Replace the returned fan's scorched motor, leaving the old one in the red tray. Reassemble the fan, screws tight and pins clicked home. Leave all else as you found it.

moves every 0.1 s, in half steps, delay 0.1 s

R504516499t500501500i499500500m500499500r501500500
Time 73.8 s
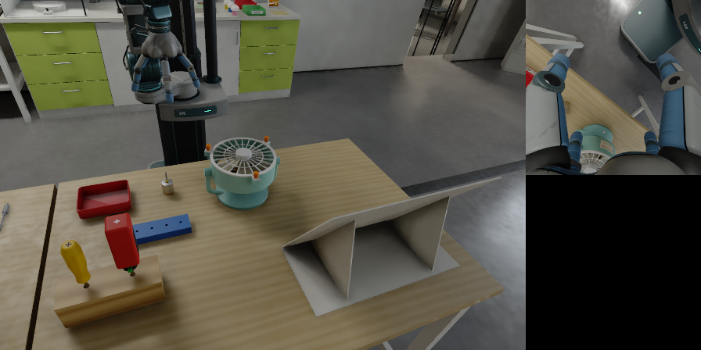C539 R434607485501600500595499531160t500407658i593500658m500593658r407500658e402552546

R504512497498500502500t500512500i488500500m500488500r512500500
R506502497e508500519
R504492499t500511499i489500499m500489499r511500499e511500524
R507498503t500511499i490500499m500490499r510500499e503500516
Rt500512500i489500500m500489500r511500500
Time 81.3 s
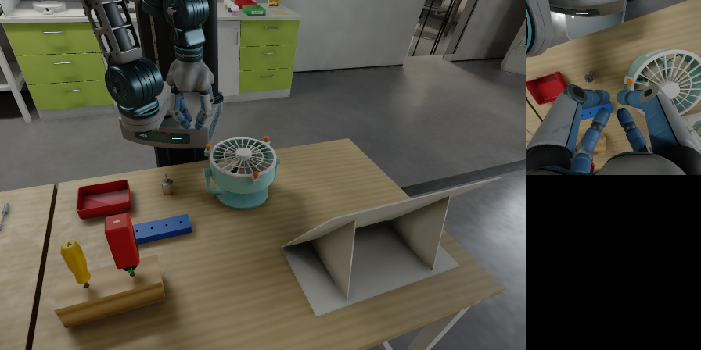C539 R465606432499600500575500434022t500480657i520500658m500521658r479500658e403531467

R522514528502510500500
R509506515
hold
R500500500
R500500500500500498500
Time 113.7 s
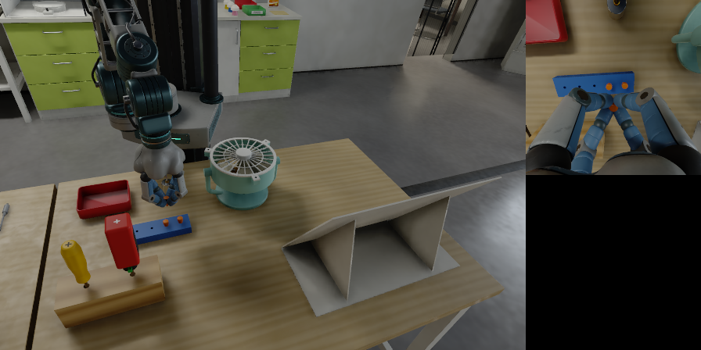C539 R451637387500600500589500455008t500486656i514500657m500514657r487500657e421532440

R465552489498494500500
R485544495
R498526500
hold
R500498500
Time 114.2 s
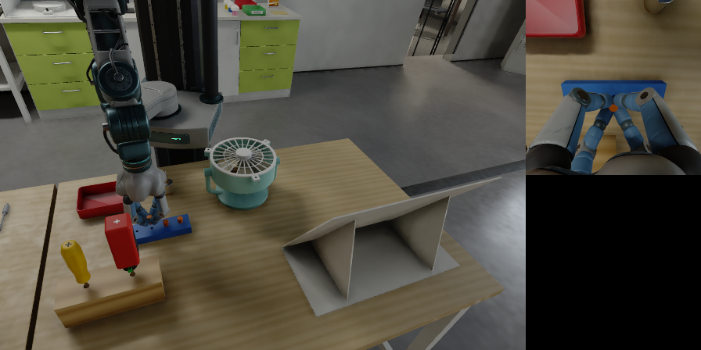C539 R442649385500600500591500459008t500486656i514500657m500514657r487500657e419535433

hold
hold
hold
R502502500
R502506500
R502510498
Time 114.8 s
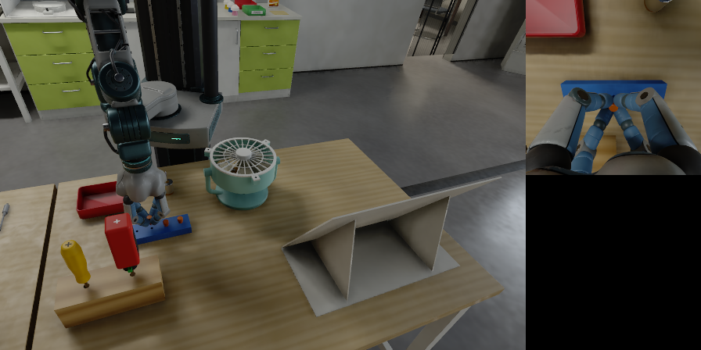C539 R442649384500600500591500459008t500486656i514500657m500514657r487500657e419535433

R502512498
R502512500
R500510500
R500510500
R500512500
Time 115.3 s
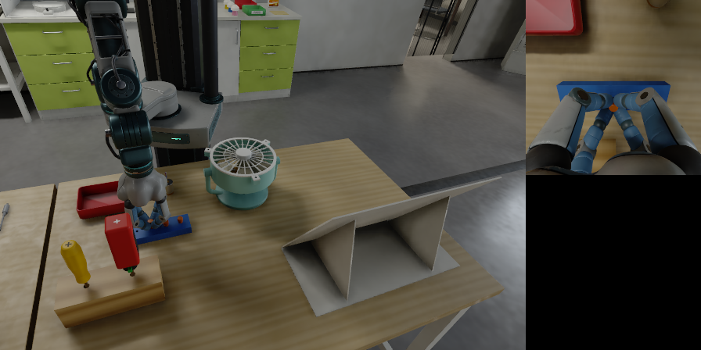C539 R442652384500600500591500459008t500486656i514500657m500514657r487500657e420536431

R500512502
R500510502
R500508500
hold
hold
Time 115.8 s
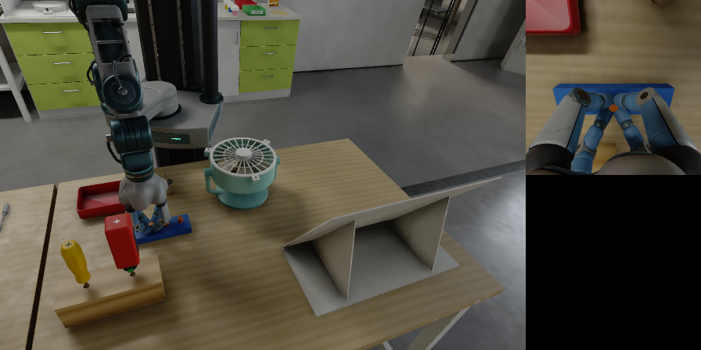C539 R442655384500600500591500459008t500486656i514500657m500514657r487500657e421537429

hold
Rt500504498i493500496m500493496r508500496
Rt500501500i500500501m500501500r500500501
Rt500498500i502500500m500502500r498500500
Rt500496500i504500500m500504500r496500500
Rr496500499
hold
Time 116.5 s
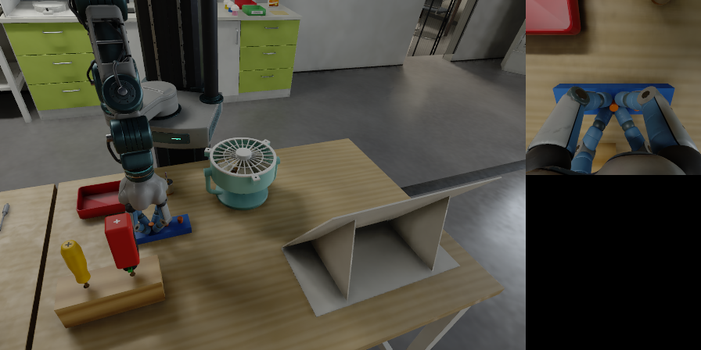C539 R442655384500600500591500459015t500484657i517500657m500517657r484500657e421537429

Rt500499500r498500500
R502500500
Rm500501500
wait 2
R500474500
R505448503
R520428517t500499500i501500500m500501500r499500500
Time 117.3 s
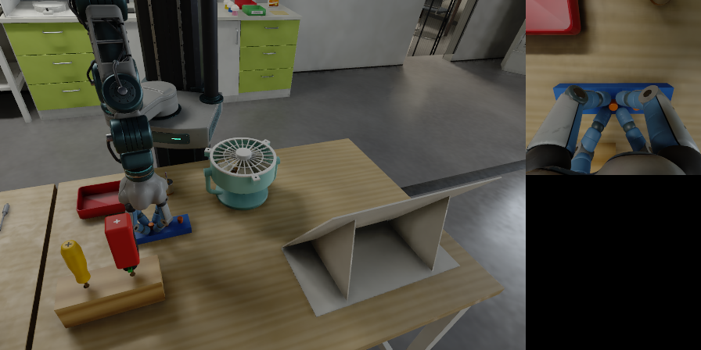C539 R442653384500600500591500459018t500482657i518500657m500519657r482500657e421536430

R539420531t500493500i507500500m500506500r493500500
R551420543t500483501i517500501m500516501r483500501
R558424548
R561428549i510500500
R563430551r496500500e497492537
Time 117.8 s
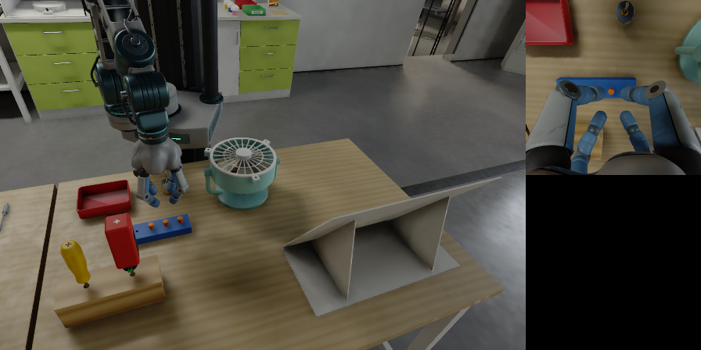C539 R452633392500600499591499459044t500468658i531500658m500531658r469500658e419530445

R566436556
R569446560i501500500
R577464562
R582478565
R583488567
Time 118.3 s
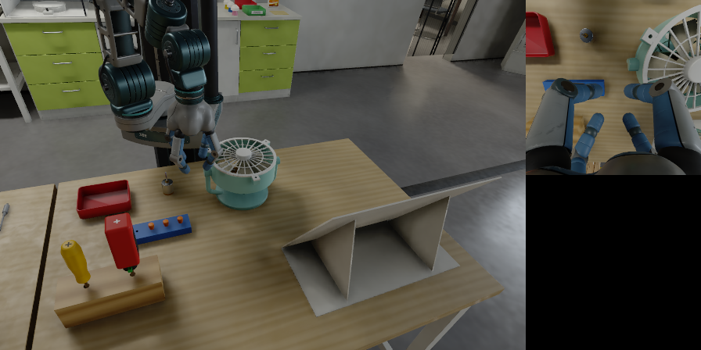C539 R470618407500600499591500459051t500465658i535500657m500535658r465500658e420529454

R583492567
R581494568
R576494565
R561494551
R543496534
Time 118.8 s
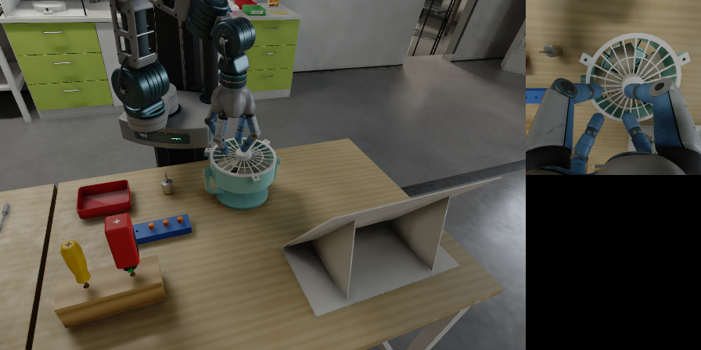C539 R491615425500600499591500459051t500465658i535500657m500535658r465500658e430529455

R522498518
hold
hold
hold
R498520500
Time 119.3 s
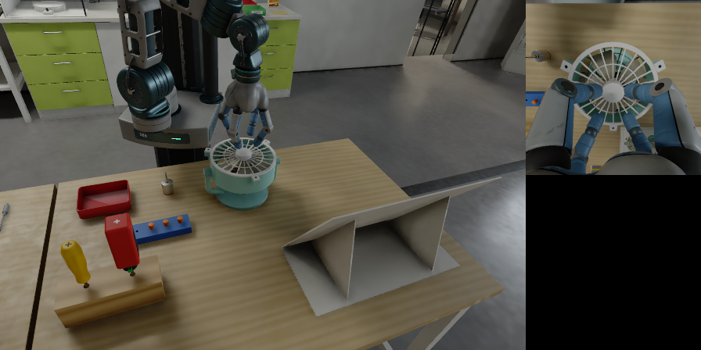C539 R497615430500600500591500459051t500465658i535500657m500535658r465500658e433529455

R498538500
R500544500
R500540500
R500532500
R500522500
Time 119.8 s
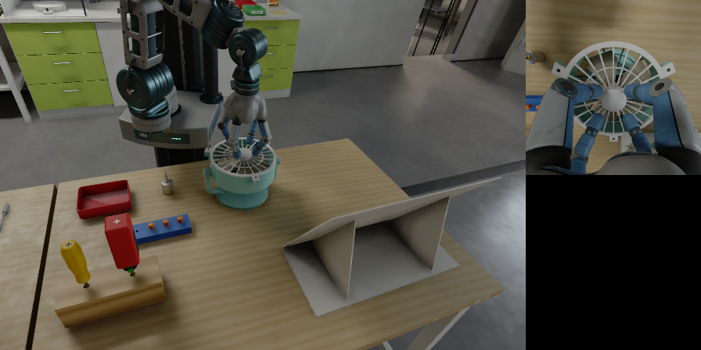C539 R497623430500600500591500459051t500465658i535500657m500535658r465500658e436529454

R500512500
hold
Rt500505500i495500500m500494500r505500500
hold
Rt500505500i495500500r506500500
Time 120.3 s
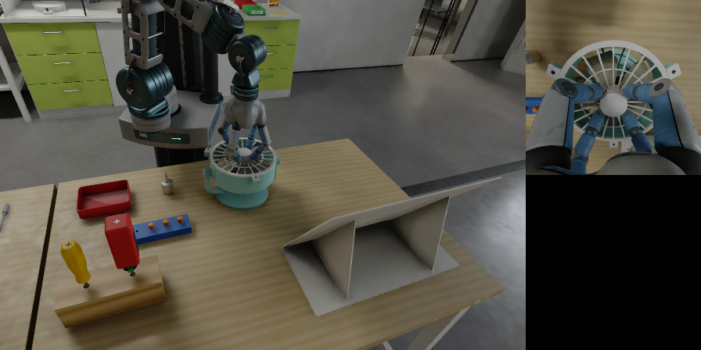C539 R497626429500600500591500459047t500467658i533500657m500533658r467500658e437529454

Rt500505500i495500500m500494500r506500500
Rt500505500i495500500m500494500r505500500
Rt500505500i498500500m500497500r506500500
Rt500507497i489500496m500489495r511500495
Rt500514493i478500490m500477489r522500489
Rt500519490i469500484m500469483r530500483
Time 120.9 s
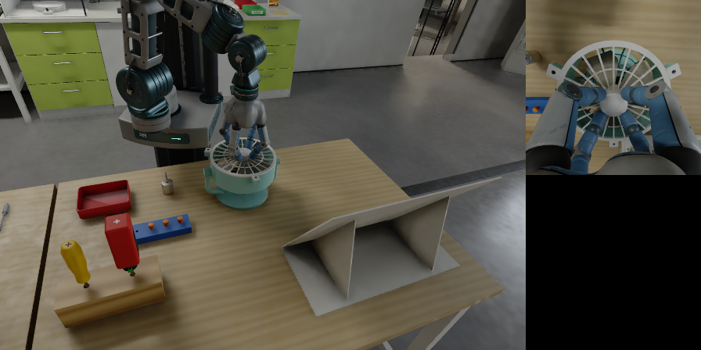C539 R497625429500600500591500459036t500473658i528500658m500528658r473500658e436529454

Ri471500484
hold
hold
R505478503
R514458509502500502500
R543464530
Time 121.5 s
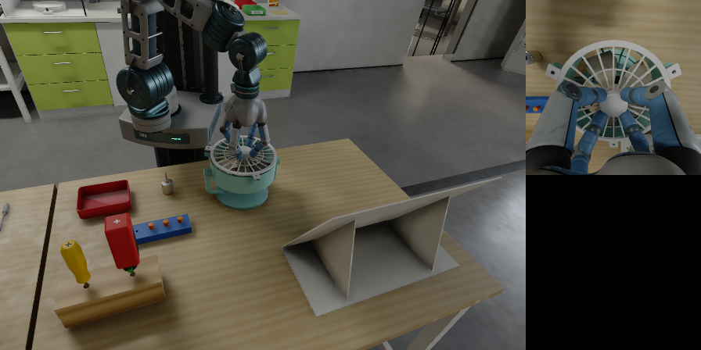C539 R498623430500600500591500459035t500473657i527500657m500527657r474500657e436529454

R571486549
R587500560
R588504562
R585504561
R585504561
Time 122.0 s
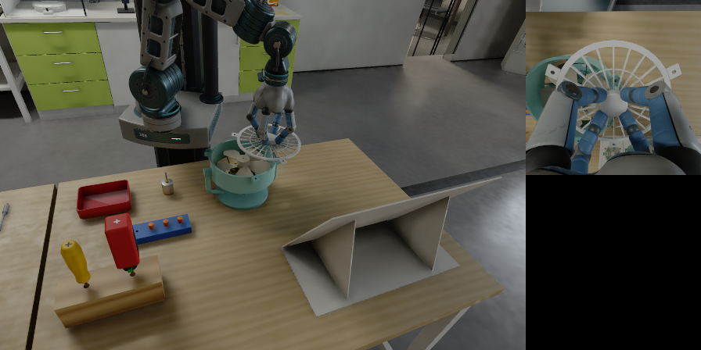C539 R517620444499600501591501459035t500473657i527500657m500527657r474500657e449530456

R587504560
R587504560
R585506561
R581514559
R564542546
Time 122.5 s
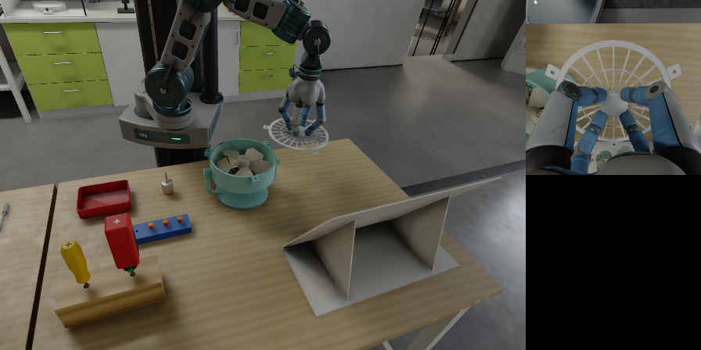C539 R540622460499600501591501459035t500473657i527500657m500527657r474500657e470534462

R543574530
R525596515
R514602509
R507596507
R505584505
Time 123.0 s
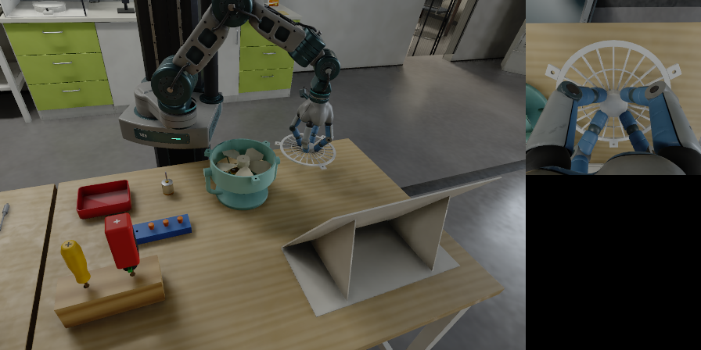C539 R549643466499600501591501459035t500473657i527500657m500527657r474500657e486542466

R500570502
R500556500
R498540500
R498524500
R500510500
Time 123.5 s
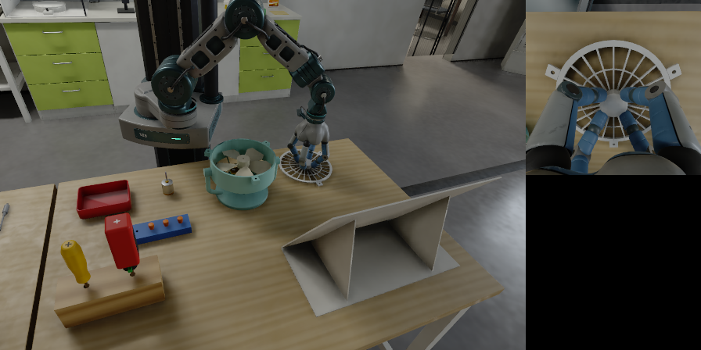C539 R550659467500600501591501459035t500473657i527500657m500527657r474500657e493548466

Rt500513494i478500489m500477489r522500489
Rt500505498i492500497m500492497r508500497
Rt500499500i501500500m500501500r499500500
Rt500497500i503500500m500503500r497500500
Rt500495500i505500500m500505500r495500500
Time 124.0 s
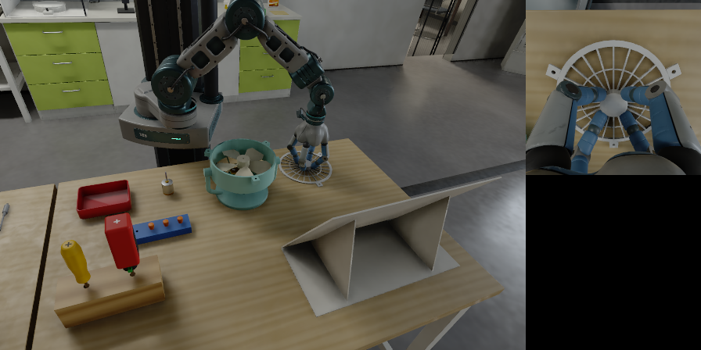C539 R550659467500600500591500459038t500471657i529500657m500529658r472500657e494549466

Rt500493500i507500500m500507500r492500500
Rt500495500i505500500m500508500
Rm500507500r495500500
R500502500m500504500r497500500
Rm500499500
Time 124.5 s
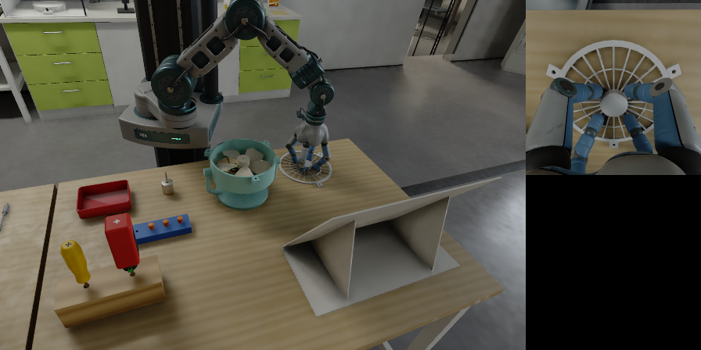C539 R550659467500600501591500459054t500465657i536500657m500537657r464500657e494549466

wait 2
R498472498m500498500
R493442495
R479418486r501500500
R462408475t500503500i497500500m500497500r504500500
R450406465t500504499i492500498m500493498r507500498
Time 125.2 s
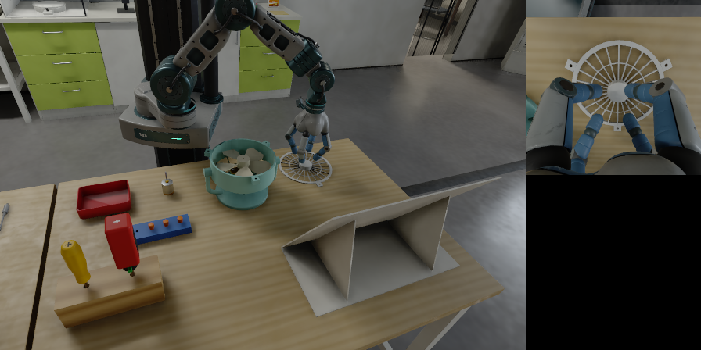C539 R547646465500600501591500459051t500465657i536500657m500535657r464500657e487544465

R443408460t500502500i497500500m500498500r503500500
R438416455t500505498i491500497m500491497r508500497
R431426450t500498501i501500501m500502501r498500501
R422448444t500504499i493500498m500493498r506500498
R413468440t500498502i504500502m500504502r497500502
